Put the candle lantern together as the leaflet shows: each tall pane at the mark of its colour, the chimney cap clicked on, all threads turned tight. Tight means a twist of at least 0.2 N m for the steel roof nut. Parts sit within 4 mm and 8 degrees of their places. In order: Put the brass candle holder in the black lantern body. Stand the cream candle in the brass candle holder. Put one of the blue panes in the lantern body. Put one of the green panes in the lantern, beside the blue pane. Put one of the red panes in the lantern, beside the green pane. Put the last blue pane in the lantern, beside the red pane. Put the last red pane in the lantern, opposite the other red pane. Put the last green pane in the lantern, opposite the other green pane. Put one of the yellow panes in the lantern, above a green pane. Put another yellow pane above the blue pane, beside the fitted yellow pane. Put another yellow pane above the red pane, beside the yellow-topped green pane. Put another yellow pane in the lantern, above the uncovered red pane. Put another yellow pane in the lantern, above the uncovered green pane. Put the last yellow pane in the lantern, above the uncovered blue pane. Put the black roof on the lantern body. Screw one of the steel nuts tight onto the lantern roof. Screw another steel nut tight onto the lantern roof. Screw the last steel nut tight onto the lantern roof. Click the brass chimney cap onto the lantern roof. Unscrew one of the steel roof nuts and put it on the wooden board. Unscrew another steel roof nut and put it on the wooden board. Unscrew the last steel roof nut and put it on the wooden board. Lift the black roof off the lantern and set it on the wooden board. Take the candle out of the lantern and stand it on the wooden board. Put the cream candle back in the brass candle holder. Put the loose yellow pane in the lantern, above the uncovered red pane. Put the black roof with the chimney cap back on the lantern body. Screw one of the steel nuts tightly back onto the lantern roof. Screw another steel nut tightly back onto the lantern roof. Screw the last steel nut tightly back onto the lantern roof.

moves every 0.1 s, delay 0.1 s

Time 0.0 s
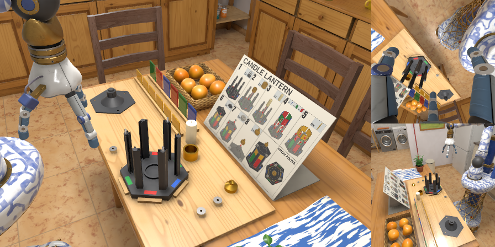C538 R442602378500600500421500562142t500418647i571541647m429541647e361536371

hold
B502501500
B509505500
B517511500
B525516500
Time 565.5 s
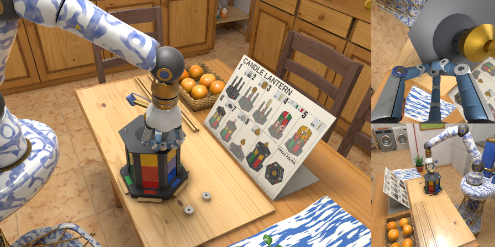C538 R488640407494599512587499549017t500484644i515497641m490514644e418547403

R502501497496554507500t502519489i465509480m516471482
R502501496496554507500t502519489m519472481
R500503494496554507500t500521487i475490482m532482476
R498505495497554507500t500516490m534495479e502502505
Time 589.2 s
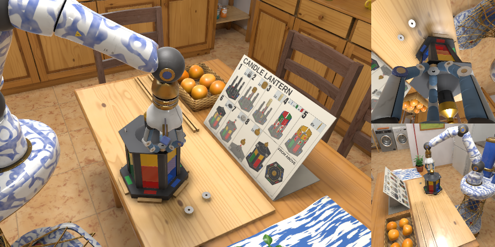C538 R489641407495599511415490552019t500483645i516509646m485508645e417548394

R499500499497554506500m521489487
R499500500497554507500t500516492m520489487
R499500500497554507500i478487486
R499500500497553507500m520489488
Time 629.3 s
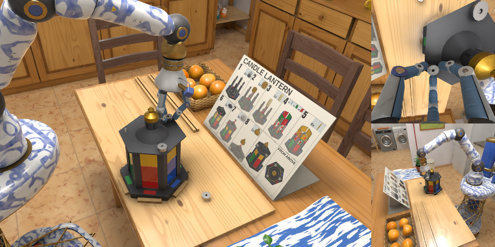C538 R490639440493599489400493497025t500480647i518510646m482510646e426551413

R500500500500504500500t500508497i491495496m509495496
R500500500498522498500t500516492i481489488m519489488
R500501499496542495500t500522488i474485482m525485482
R500501500496551494500t500519490i477487485m523487485e497498507
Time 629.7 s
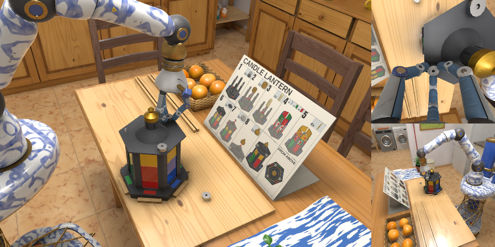C538 R491640440493599489401494511020t500482646i516509646m485509646e426551414

R500500500496553494500m521487486
R500500499496553495500m521488487
R500500499495553495500i477489485
R500500499495553494500
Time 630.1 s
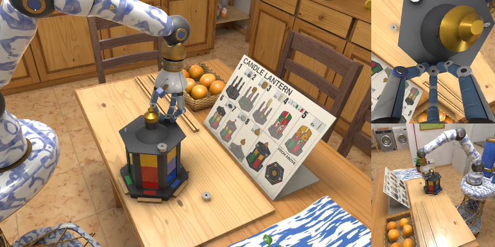C538 R491640440493599490439504579019t500483646i516508645m486509645e424550418

R500500500495553494500
R500500500495553495500i476490486m520486487
R500500499496553495500
R500500499495553494500
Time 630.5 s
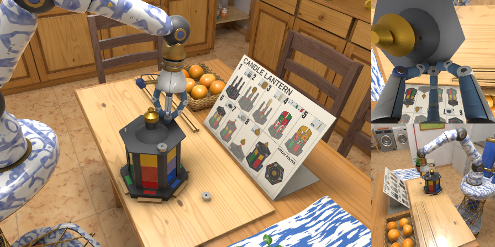C538 R490640440493599489516512598019t500482646i516507645m486510645e423550422

R500500499495553494500
R501500499495552494500i476492487m519485487
R501500499495552495500
R501500499495553495500
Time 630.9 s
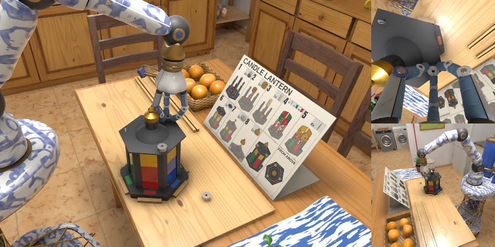C538 R490640440493599490583511555019t500482646i516507645m486509645e422549427

R501500499495553494500e499500507
R501500499495553494500
R500500498495553494500i479490488m522490487
R500500498495553494500
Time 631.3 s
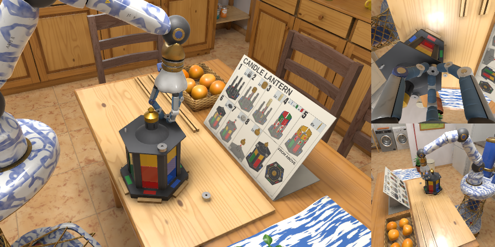C538 R490640440493599490597505477019t500482646i514509644m483505645e421550430

R501500498495553494500i481489488m522492487
R501500498495553494500
R501500498495552494500
R501500497495552494500i481488488m524492486
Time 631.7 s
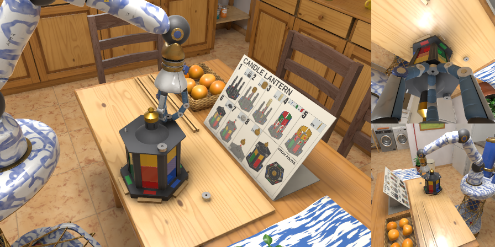C538 R490640440493599490549494413018t500483646i514509644m483506645e420550435

R501500497495553494500
R501500497495553494500i480487488
R501500497495553494500t500514493i484490491m519493490
R501500497495553494500t500505498i494496497m507497497
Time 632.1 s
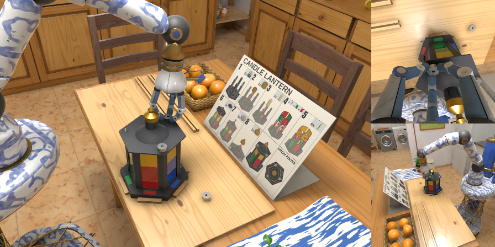C538 R490640440493599490471488405018t500483645i514509645m484507645e419551440

R500500497496549495500t500499500i500500499m499500500
R500500497497531497500t500498500i501500499m499500500e500502504
Rt500498500i501501499m499501500
R500498498i502501500
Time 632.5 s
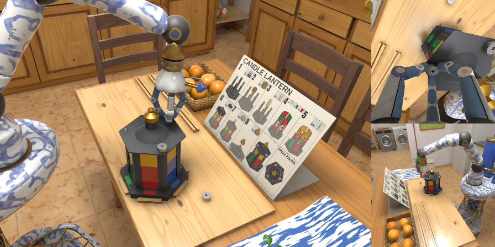C538 R490640440493599490418489444023t500481646i515510645m481507646e418552444

R500495499500496500500i501501500
R500493499500477501500m501500499
R499494500501456502500
R499497500502448504500m501500499
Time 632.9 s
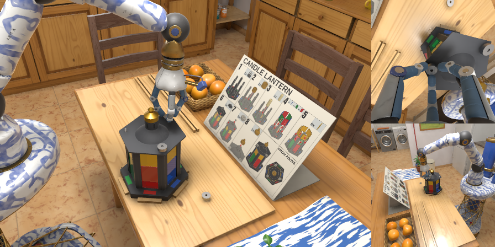C538 R491638439494599488426488434025t500479646i516511645m480508646e417551443

R499498500503447506500t500498501i504501502m500503501
R501500501504447508500i502500502m500503501
R501500500504447509500t500499501
R500500500504446509500
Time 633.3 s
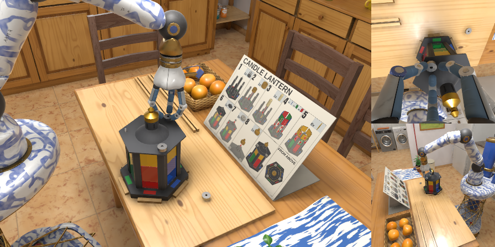C538 R490637439496599488498488401027t500478646i519511646m481510646e417549438

R499500500504446508500
R500500500504447506500
R500500500505447506500
R500500500505447506500
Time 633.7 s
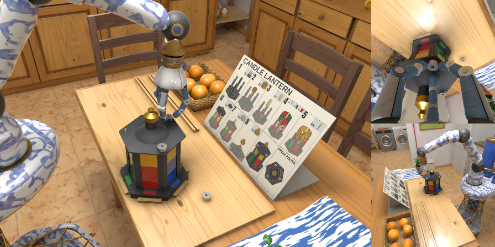C538 R490637439494599488573497431027t500478647i518511647m481511646e419549434

R500500500504447506500
R500500501504447506500
R500499500504447506500
R500499500504446506500
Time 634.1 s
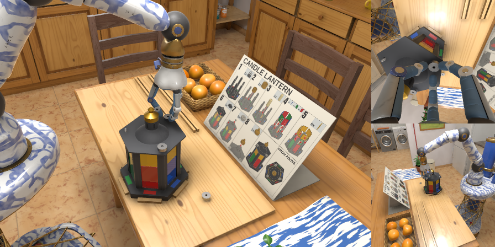C538 R490637439494599489600507506027t500478647i518511647m481511646e420549429

R500500500504446506500
R500500500504447506500
R500500500504447507500
R500500500504447506500
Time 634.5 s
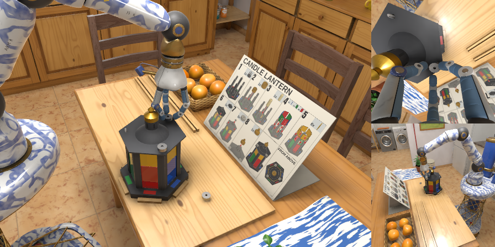C538 R490637439494599489562512577027t500479647i518511647m481511646e421549425

R500500500504447506500
R500499500504447506500
R500500500504446506500
R500500501504446506500
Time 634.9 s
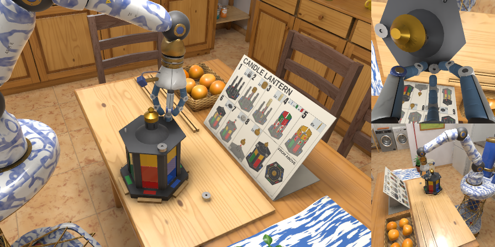C538 R491637439493599489485510598027t500479647i518511647m481511646e422549421

R499500501504447506500
R500500500504447506500
R500500500505446506500
R500500500505446506500e504503486
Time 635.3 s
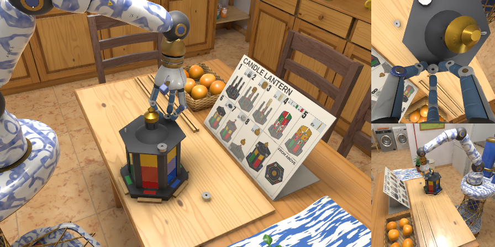C538 R490637439493599488417501556027t500479647i518511647m481511646e424550417

R500499500504450505500
R500499500502470503500
R500500500501490501500
hold
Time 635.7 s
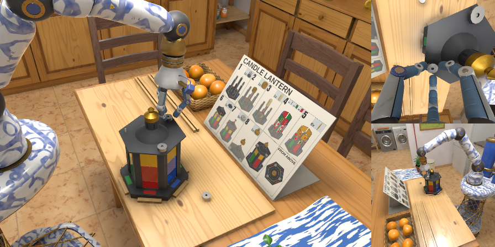C538 R490637439493599489401492491027t500479647i518511647m481511646e425551413

hold
hold
R500504501
R500508501t500503500i497498500m502499500
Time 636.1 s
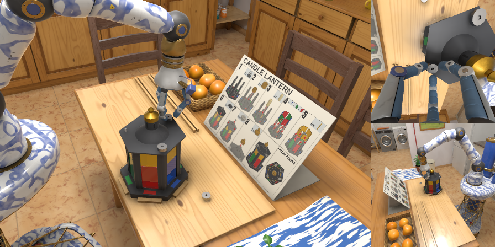C538 R491637439493599489401492490027t500479647i518511647m481511646e425551413

R500508500t500503499i496498499m503498499
R500504500t500512495i485491492m515492493
R500502500t500502499i497498498m502499499
R500501500500504499500t500508497i489493495m510494496
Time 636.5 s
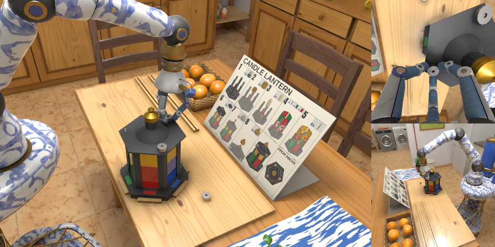C538 R491640439493599489401492490022t500482646i516509646m483510646e426551413

R500500500498523498500t500514493i480489489m518489490
R500500500496543496500t500519490i474485484m524486485
R500500500496551494500i476487484m522486485
R500500500496553494500t500517491i477487485m520486487
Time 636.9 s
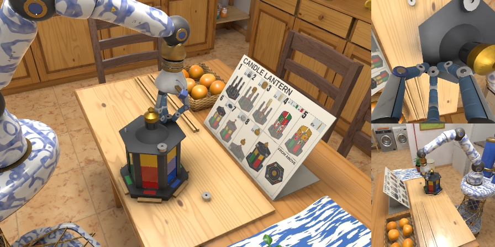C538 R490640439493599489403496524019t500483645i515509646m485510645e425551415

R501500500496554494500i478488486m518486488
R501500499495554494500t500517492i479489487m517487489
R501500499495553494500t500516492
R501500499496553494500
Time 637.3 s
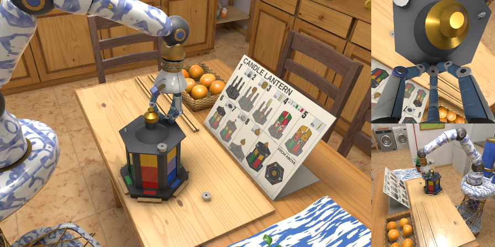C538 R490640440494599489452506587019t500483646i515508646m486510645e424550420

R500500499496554494500i480489488m515487490
R500500499495554495500
R501500498495553495500t500516492i482490489m514487491
R500500498495553494500i482490490
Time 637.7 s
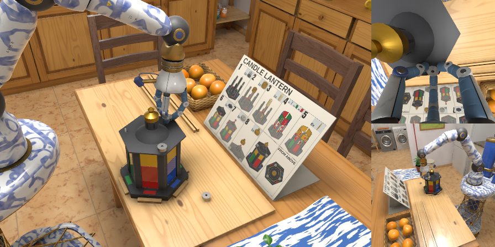C538 R490640440493599489532512594019t500482646i514509645m486509645e422550424

R500500498495554494500
R500500498496554494500i483489490m514488491
R500500498495553494500e499500506
R500500498495553494500t500515492i485489491m514488491
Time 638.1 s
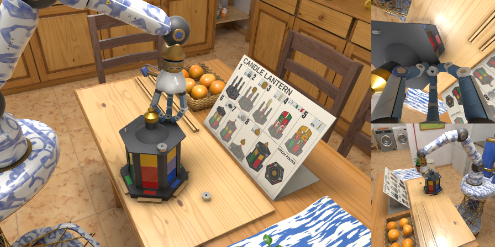C538 R491641440493599490591510540019t500482646i514509645m485509645e421549429

R500500498495553494500
R500500498495554494500
R500500498496554494500
R499500498496553494500t500517491i484489490m514488490
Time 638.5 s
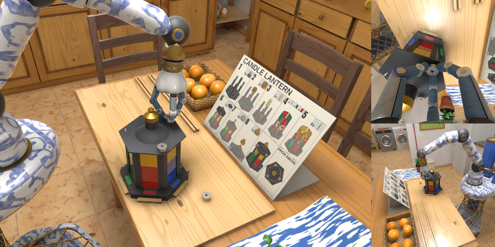C538 R491641440494599489592502460019t500482646i514509645m485508645e421550432

R499500499495553494500t500518491i483488490m515487490
R500500499495553494500t500519490i482487489m516486489
R500500499495553494500m517486488
R500500498495554494500
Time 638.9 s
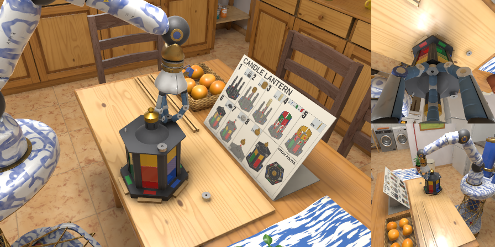C538 R491641440494599489533492406019t500482646i514509645m485508645e419550437

R500500498495554494500t500518491
R500500498495553494500t500514494i487490492m513489492
R501500499495553494500t500505498i495496497m505496497
R501500499496550494500t500499500i501500500m500501500
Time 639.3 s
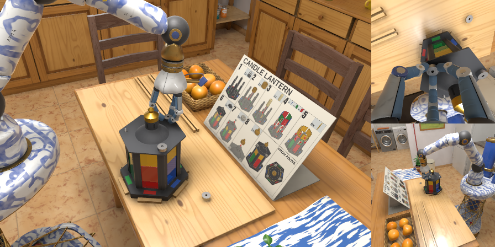C538 R490641440493599489453488413019t500482646i514509646m485508646e418552443

R501500499497531497500m499500500
R500499499t500498500i502500500m499500500
R500498499499501500500t500498500i502501500
R500495499500496500500m499499499
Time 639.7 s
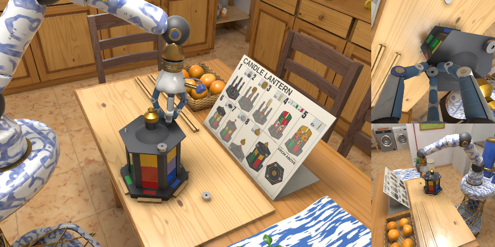C538 R490640440493599489417488445023t500480646i515509646m482511646e418553446

R500494500501477501500
R499494500501457502500
R499496500502448503500i502501500
R500498500504446505500t500499500i502500500m499502501
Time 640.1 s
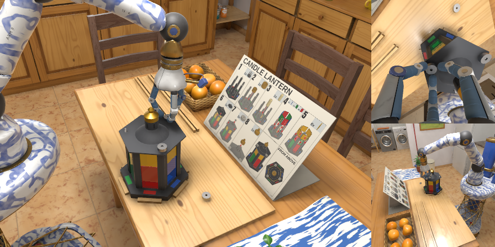C538 R490638439496599488441488421026t500478646i517510646m481510645e416551444

R500500500504447508500t500500501m500501501
R500500500504447510500
R500500500504447509500
R500500500504447507500
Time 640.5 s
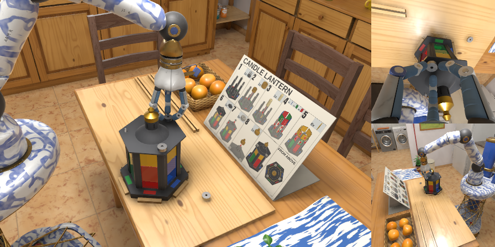C538 R490638439495599489519491402028t500478647i518510646m481511646e418550438

R500500500504447506500
R500500500504447506500
R500500500504447506500
R500500500504447506500
